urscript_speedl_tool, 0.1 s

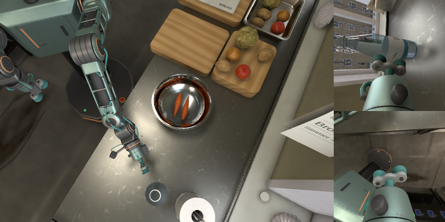R -428 716 291, 10 99 6, -26 8 -96, 40. L -79 946 34, 44 31 -84, -13 95 28, 40. Camera 1093, 1 96 29, 100 -1 0

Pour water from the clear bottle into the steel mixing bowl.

speedl(in_tool([0.000, 0.000, 0.000, 0.00, 0.00, 0.00]), a=5) # right
rq_move(0) # right
speedl(in_tool([-0.005, -0.093, -0.082, -0.66, 0.01, -0.02]), a=5) # left
rq_move(0) # left
